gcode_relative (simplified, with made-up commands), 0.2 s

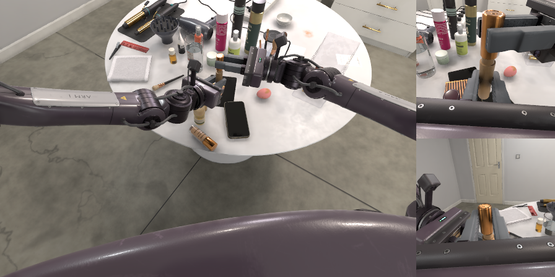R 599 -138 998, 42 91 0, 91 -42 0, 20. L 601 -137 924, 66 -67 -34, -71 -71 0, 19. Camera 123 -14 1401, 50 -9 -86, -18 -98 0

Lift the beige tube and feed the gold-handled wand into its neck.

T1 G91 G1 X0.6 Y0.2 Z-1.8 A0.0 B0.0 C0.0 S14.2
T2 G91 G1 X0.0 Y0.0 Z0.0 A0.0 B0.0 C0.0 S13.3
